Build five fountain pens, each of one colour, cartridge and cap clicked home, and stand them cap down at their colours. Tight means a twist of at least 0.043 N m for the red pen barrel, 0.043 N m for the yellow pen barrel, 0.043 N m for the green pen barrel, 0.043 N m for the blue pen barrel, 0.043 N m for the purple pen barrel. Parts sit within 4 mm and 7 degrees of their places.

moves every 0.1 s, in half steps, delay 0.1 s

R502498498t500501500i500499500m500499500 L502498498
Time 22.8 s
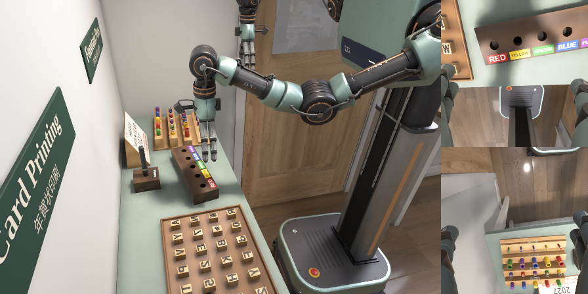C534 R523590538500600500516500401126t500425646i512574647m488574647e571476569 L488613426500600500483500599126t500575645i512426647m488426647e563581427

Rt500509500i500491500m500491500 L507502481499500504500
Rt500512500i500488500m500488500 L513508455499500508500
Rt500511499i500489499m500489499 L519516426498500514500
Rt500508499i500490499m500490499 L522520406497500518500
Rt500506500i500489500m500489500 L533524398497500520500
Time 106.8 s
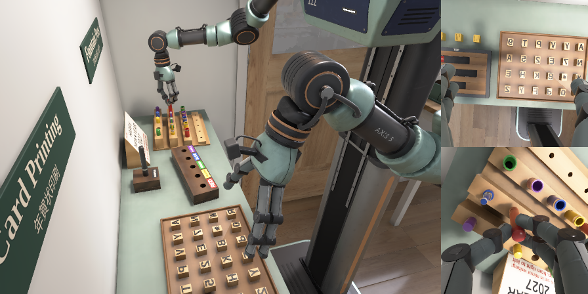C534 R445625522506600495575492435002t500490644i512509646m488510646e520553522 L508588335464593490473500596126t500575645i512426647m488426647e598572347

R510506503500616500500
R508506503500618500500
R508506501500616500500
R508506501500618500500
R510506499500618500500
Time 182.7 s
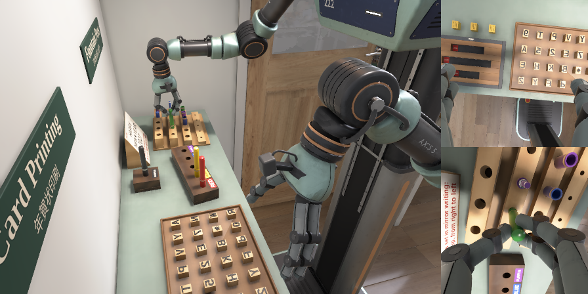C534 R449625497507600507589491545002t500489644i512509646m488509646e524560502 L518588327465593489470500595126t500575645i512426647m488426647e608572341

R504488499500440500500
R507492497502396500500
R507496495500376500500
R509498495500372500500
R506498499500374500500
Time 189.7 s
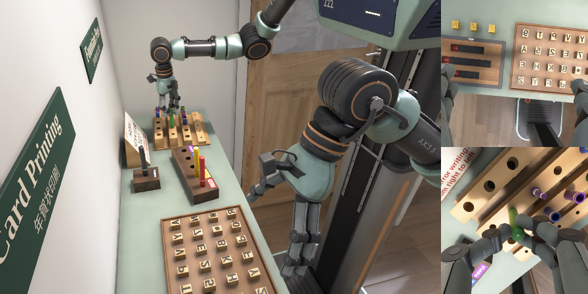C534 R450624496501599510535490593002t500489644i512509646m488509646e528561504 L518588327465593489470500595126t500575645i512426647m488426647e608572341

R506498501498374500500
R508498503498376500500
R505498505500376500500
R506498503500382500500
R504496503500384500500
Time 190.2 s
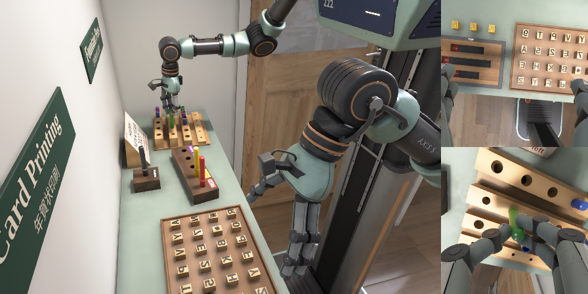C534 R451624497492600505431491572002t500489644i512509646m488509646e534560510 L518588327465593489470500595126t500575645i512426647m488426647e608572341

R503498505500382500500
R501498504498386500500
R501498504498386500500
R499498504500388502500
R499498504500390502500
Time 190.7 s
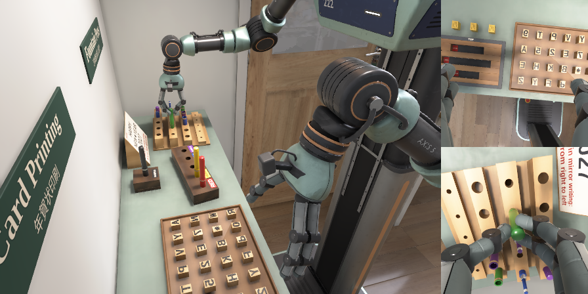C534 R451624498492600495403491479003t500489644i512509646m488509646e534557515 L518588327465593489470500595126t500575645i512426647m488426647e608572341

R500498502500390500500
R500498502500388500500
R498498500500390500500
R498496500500390500500
R498496500502386500500
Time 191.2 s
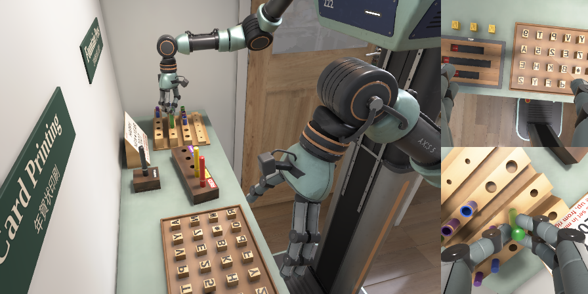C534 R451624498499599490463490408002t500489644i512509646m488509646e530556513 L518588327465593489470500595126t500575645i512426647m488426647e608572341

R498498500502384500500
R498498498500384500500
R499498496500384500500
R499500496500382500500
R501506496500414500500
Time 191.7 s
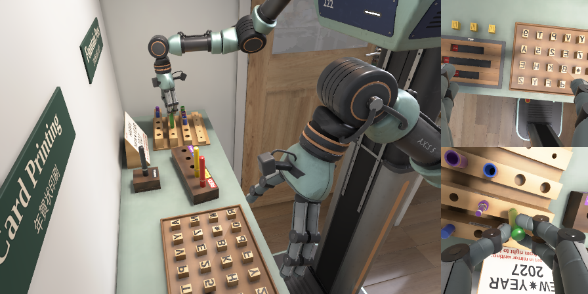C534 R450624498508599494560490420003t500489644i512509646m488509646e524557508 L518588327465593489470500595126t500575645i512426647m488426647e608572341

R504512501
R504512503500526500500
R506508503500580500500
R507508505500610500500
R507508505500618500500
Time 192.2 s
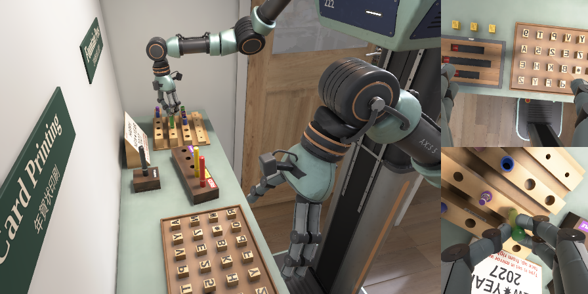C534 R450625498509599495570490429002t500489644i512509646m488509646e523557506 L519588327465593489470500595126t500575645i512426647m488426647e608572341

R508508503500616500500
R510508501500616500500
R510508501500618498500
R510508501500616498500
R508508499500616500500
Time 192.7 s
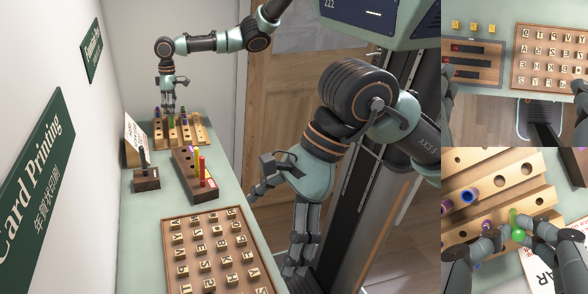C534 R450626498501600491476491403002t500489644i512509646m488509646e528557512 L518588327465593489470500595126t500575645i512426647m488426647e608572341

R508508499500618500500
R509508497500618500500
R507508497500616500500
R507508497500616500500
R505508497500618500500
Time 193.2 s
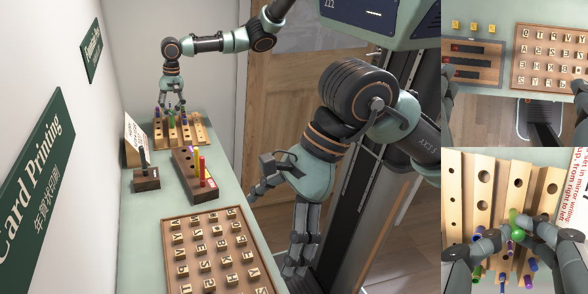C534 R451626498492600495405491469002t500489644i512509646m488509646e533558514 L518588327465593489470500595126t500575645i512426647m488426647e608572341

R505508497500618498500
R503508496500620500500
R502508498500618500500
R500508498500622500500
R500508498500626500500
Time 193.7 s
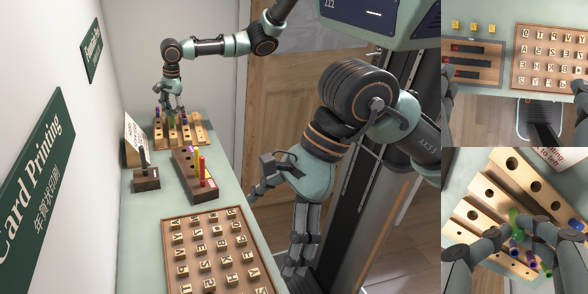C534 R451626497491600504425491565002t500489644i512509646m488509646e534560510 L518588327465593489470500595126t500575645i512426647m488426647e608572341

R500508498500628500500
R498508500500626500500
R498508502500628500500
R500508502500628500500
R499508504500630500500
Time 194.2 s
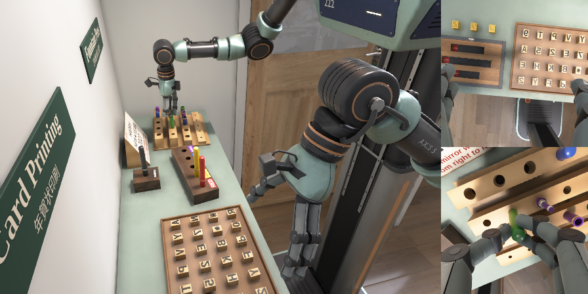C534 R450626497500600510524490597002t500489644i512509646m488509646e528561504 L518588327465593489470500595126t500575645i512426647m488426647e608572341

R499508504500630500500
R501508504500612500500
R501508504500566500500
hold
hold
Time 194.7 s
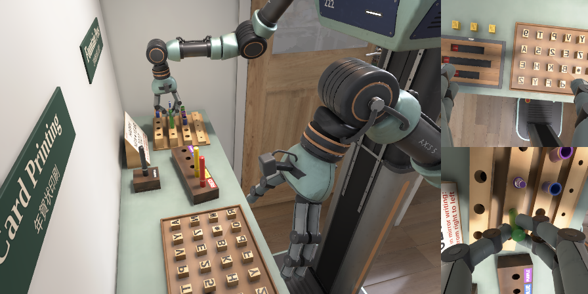C534 R449626497508600506592491537002t500489644i512509646m488509646e523560502 L518588327465593489470500595126t500575645i512426647m488426647e608572341

R504496501i500487494
R504488501500494500500
R504488499500452500500
R505492497500408500500
R507496495500382500500
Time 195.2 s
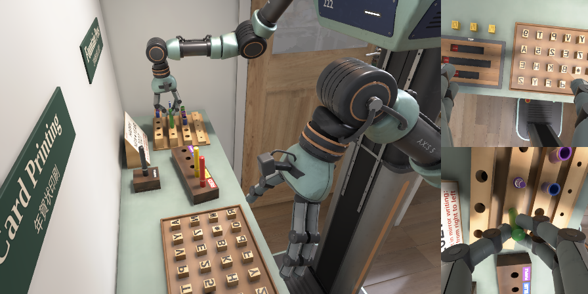C534 R449625497507599507587490548002t500489644i512509646m488509646e524560503 L518588327465593489470500595126t500575645i512426647m488426647e608572341

R509496497500376500500
R508496499500376500500
R506498501500378500500
R506500501498376500500
R506500501498374500500
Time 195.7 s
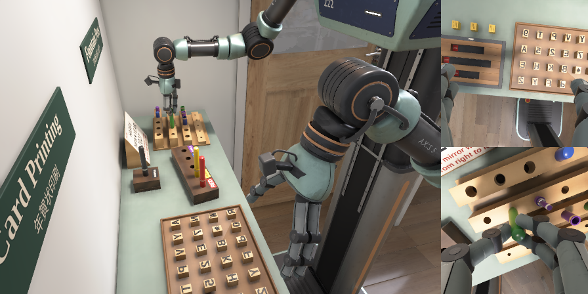C534 R450624496497599510500490600003t500489644i512509646m488509646e530561505 L518588327465593489470500595126t500575645i512426647m488426647e608572341

R506496503500376500500
R506496503500380502500
R506498503500384500500
R503498505500382500500
R501500504500384500500
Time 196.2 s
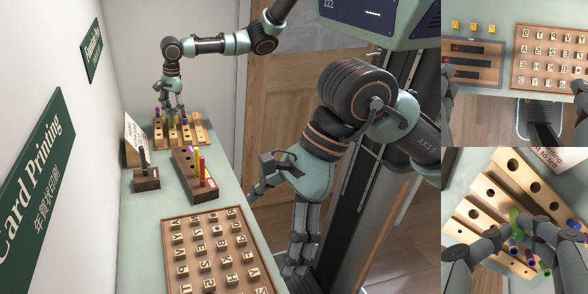C534 R451624497490600502412490547003t500489644i512509646m488509646e535559512 L518588327465593489470500595126t500575645i512426647m488426647e608572341

R501502504500386500500
R502506502498414500500
R504512503498458498500
R504512501500516498500
R506510499502572498500
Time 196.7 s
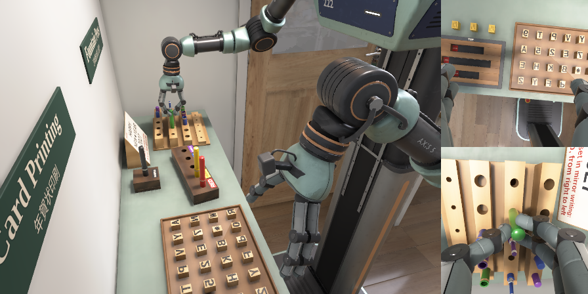C534 R451626498492600494405491470002t500489644i512509646m488509646e534558514 L518588327465593489470500595126t500575645i512426647m488426647e608572341

R507512497502604498500
R505512497500614498500
R503512496500618498500
R502512498500620498500
R502512498502620498500
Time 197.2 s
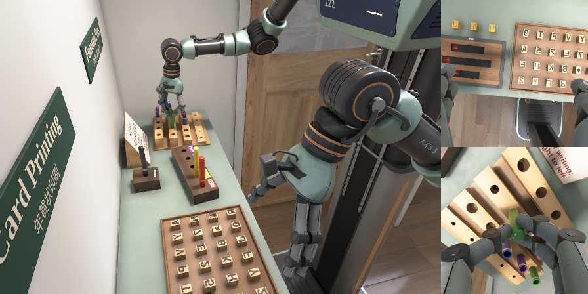C534 R451626497491600502413491549002t500490644i512509646m488509646e534560511 L519588327465593489470500595126t500575645i512426647m488426647e608572341

R500514498502614498500
R502518500500606498500
R502518502500602498500
R502516502502600498500
R500516502502600498500
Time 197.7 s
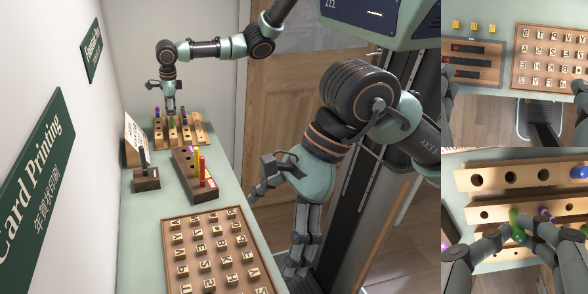C534 R450626497497600508491491599002t500490644i512509645m488509646e530561505 L519588326465593489470500595126t500575645i512426647m488426647e608572341

R501516504500602500500
R501516504500600500500
R503516505500600498500
R503516505500600498500
R503516505500592498500
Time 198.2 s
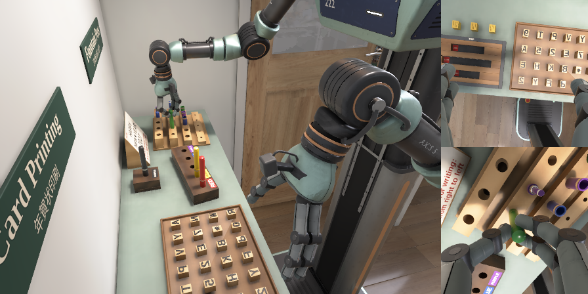C534 R449627497505600508570491571002t500490644i512509645m488509646e525561502 L519588327465593489470500595126t500575645i512426647m488426647e608572341

R503516505500558498500
hold
hold
R506510503500500500500
R506488501500486500500
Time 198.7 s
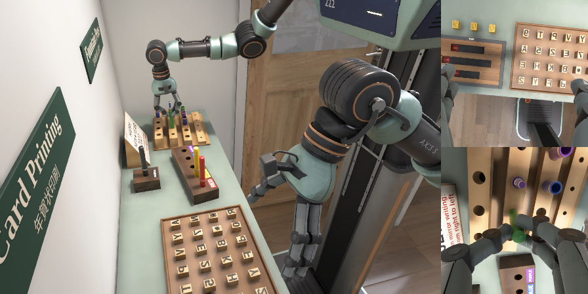C534 R449627497508600506593490537002t500490644i512509645m488509646e523560502 L519588326465593489470500595126t500575645i512426647m488426647e608572341

R506462501498470500500
R502442498498462502500
R504434499498462502500
R506436501500462500500i500486494
R507446509500464500500
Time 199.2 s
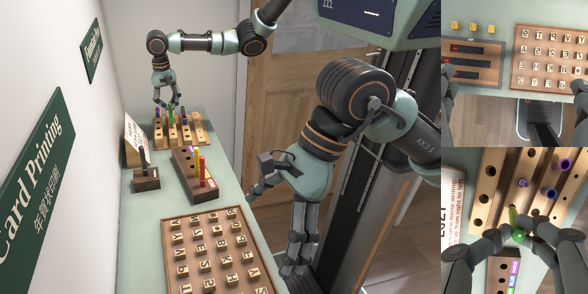C534 R449617497506600506581492558002t500490644i512509645m488509646e525558506 L518588327465593489470500595126t500575645i512426647m488426647e608572341

R509462536500466500500
R513480565500470500500
R515492589500468500500
R521498604500466500500
R522500610500466500500
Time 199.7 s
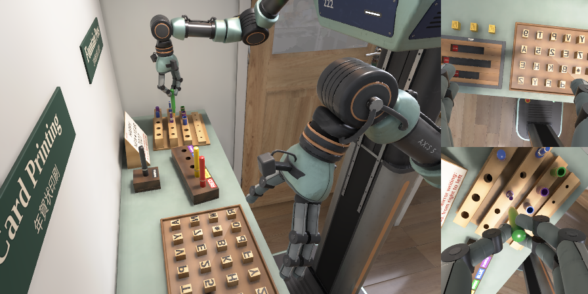C534 R451609509504600508560491580002t500490644i512509646m488509646e528551519 L518588327465593489470500595126t500575645i512426647m488426647e608572341

R521498604500466500500
R518498586500472500500
R513498563500480500500
R509498536500488500500
hold
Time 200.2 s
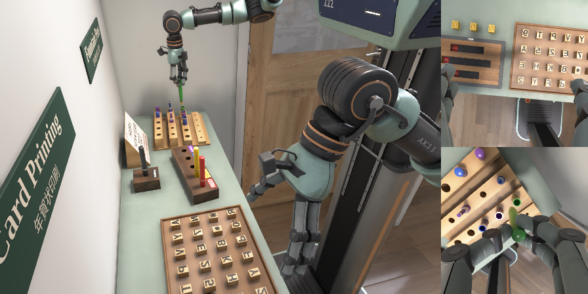C534 R456609533502600508536492593002t500490644i512509646m488509646e533537534 L518588327465593489470500595126t500575645i512426647m488426647e608572341

hold
R502496498
R502498498
R502508500502500500500
R502520498504500503500
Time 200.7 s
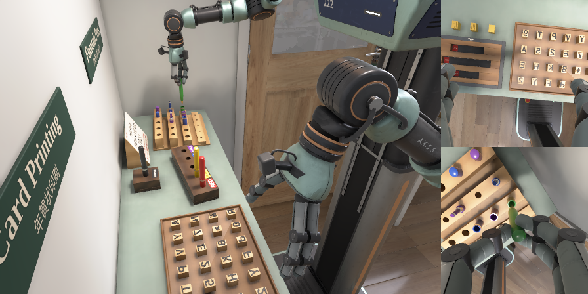C534 R456609535502600508534492594002t500490644i512509646m488509646e533536535 L518588327465593489470500595126t500575645i512426647m488426647e608572341

R502530498
R504538499
R502540498
R502536498
R502520498
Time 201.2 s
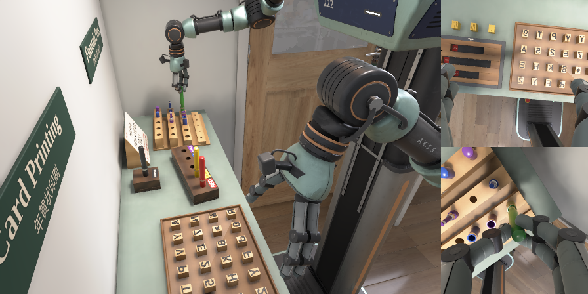C534 R456619535501600510534491593002t500490644i512509646m488509646e533542531 L518588327465593489470500595126t500575645i512426647m488426647e608572341

R502506498
hold
hold
R504498499500502500500t500513494i500489495m500490495
R502498500t500504499i500496499m500496499
Rt500499500i500501500m500501500
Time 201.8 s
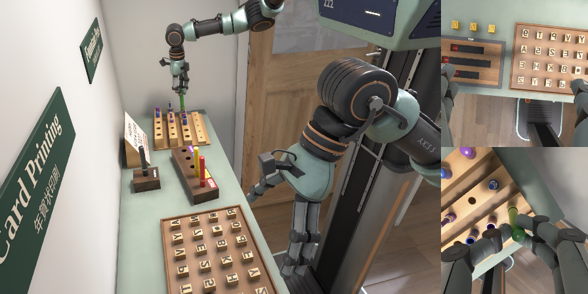C534 R456621534501600510535491593002t500489644i512509646m488509646e533544529 L518588327465593489470500595126t500575645i512426647m488426647e608572341

R502500500t500498500i500502500m500502500
R504516501496500501500t500497500i500503500m500503500
R504534503490500501500t500496500i500504500m500504500
R504546503488498500500t500493500i500507500m500509500
R502548500490498501500i500506500m500507500
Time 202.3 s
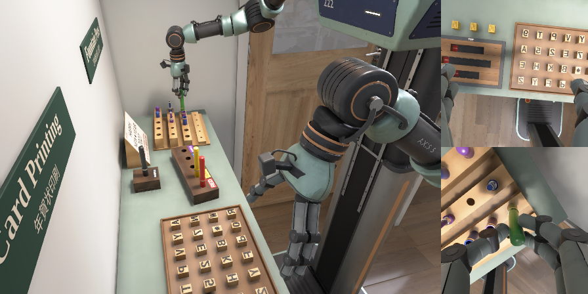C534 R456624535501600506535494593010t500485645i512513646m488512646e533545528 L518588327465593489470500595126t500575645i512426647m488426647e608572341

R502548500t500497500
R502546498m500501500
R504540499
R502532498
R502516498
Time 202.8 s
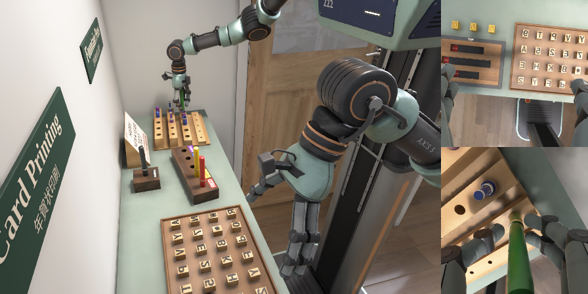C534 R456637535501600502535498594022t500480645i512519646m488519646e529550521 L518588327465593489470500595126t500575645i512426647m488426647e608572341

hold
hold
hold
Rt500504500i500496500m500495500
R502498500500502500500
Rm500495500
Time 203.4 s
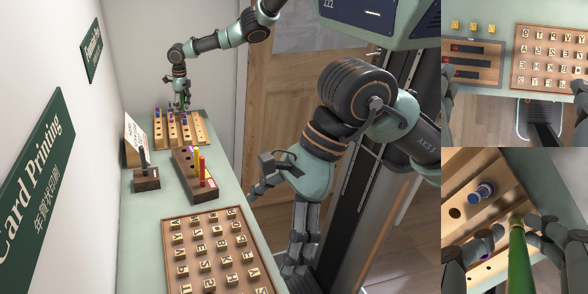C534 R456640535501600502535498594020t500481645i512518646m488518646e528551519 L518588327465593489470500595126t500575645i512426647m488426647e608572341

Rt500504500i500496500m500495500
Ri500496501
R502500498t500501501i500499501m500499500
Rt500504498i500498498m500496498
R502502498t500510496i500494497m500492497
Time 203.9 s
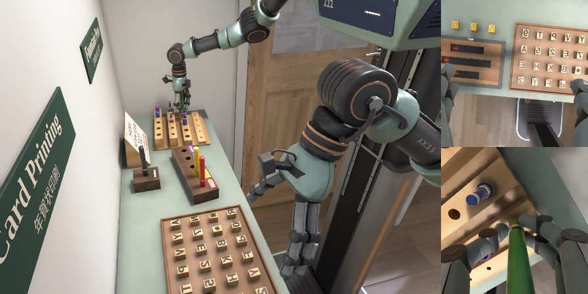C534 R456640535501600502535498594011t500485646i512513647m488512647e528551519 L518588327465593489470500595126t500575645i512426647m488426647e608572341

R502502500t500513494i500491496m500490496
R502502500
R504510501t500512495i500490497m500489496
R506518503498500500500t500512495i500490496
R507528505
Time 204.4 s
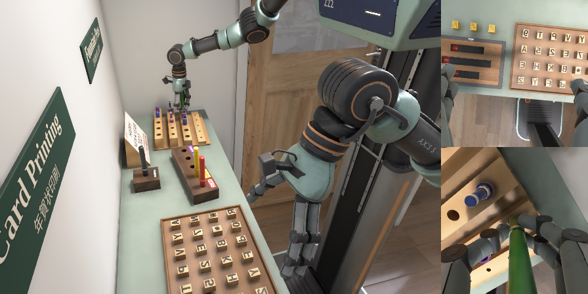C534 R456641535500600502535498594007t500487644i512512646m488510646e528552518 L518588327465593489470500595126t500575645i512426647m488426647e608572341

R509538505498502498500i500491497m500491497
R509544507499502496500
R511552508
R511550508
hold
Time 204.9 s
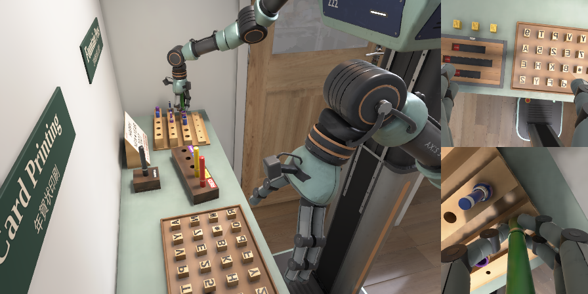C534 R456642535500600501536499593006t500487644i512511645m488509645e524551516 L520589325464593490470499595126t500575645i512426647m488426647e608572341

hold
hold
R509534505
R506516501498500498500
R502506500500500500500
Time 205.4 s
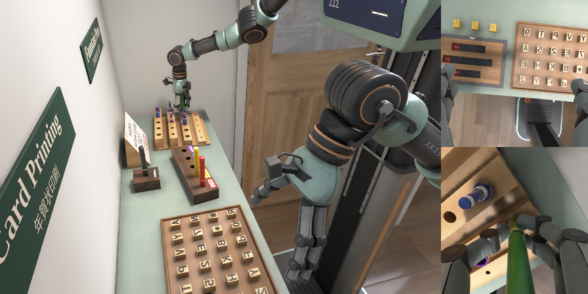C534 R456642535500600502536498593006t500487644i512512645m488508645e524552516 L520589326464593490470499595126t500575645i512426647m488426647e608572342

R502494498
R502472498
R502450500500498500500
R504440499500492500500
R505442495500484502500
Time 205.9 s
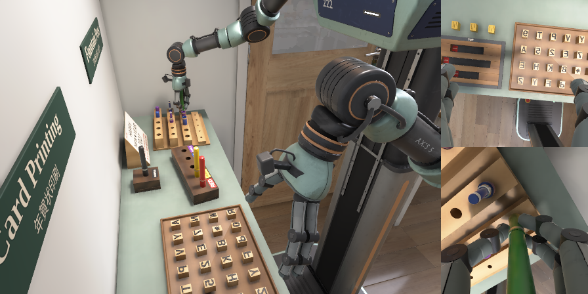C534 R456637535501600502535498594006t500487644i512512646m488509646e529551521 L518588327465593489470500595126t500575645i512426647m488426647e608572341

R508444475500470500500
R513446451500456500500i500490496m500491496
R520464422498448500500
R523484400498446500500
R525496384500444500500
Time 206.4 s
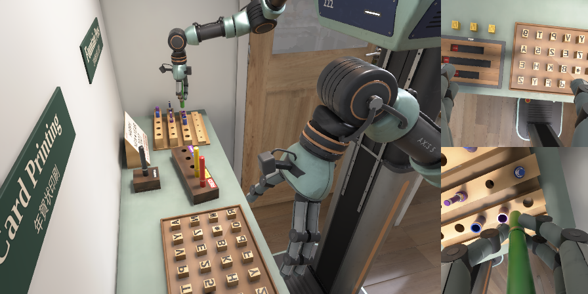C534 R458624526500600502506498600006t500487644i512512646m488509646e535546529 L518588327465593489470500595126t500575645i512426647m488426647e608572341

R526498381500444500500
R526500382500446500500
R526500382500446500500
R525500384500444500500
R525500386498444498500
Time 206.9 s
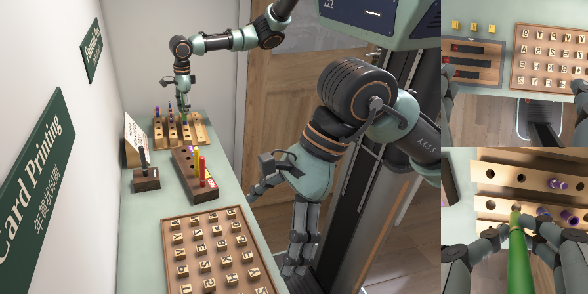C534 R464624496499600502458498591006t500487644i512512646m488509646e541558517 L518588327465593489470500595126t500575645i512426647m488426647e608572341

R526500382498444498500
R526500382500444500500
R525500386500444500500
R525500386500444500500
R525500384500444500500
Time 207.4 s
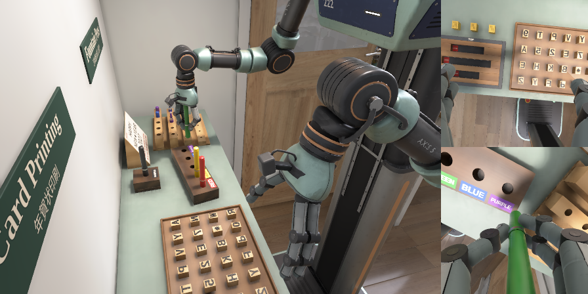C534 R470624466499600501419499559006t500487644i512512646m488509646e546571492 L518588327465593489470500595126t500575645i512426647m488426647e608572341

R525500386500446500500
R523502402500452500500
R517510426500462500500
R510526457500478500500
R504538484498492500500
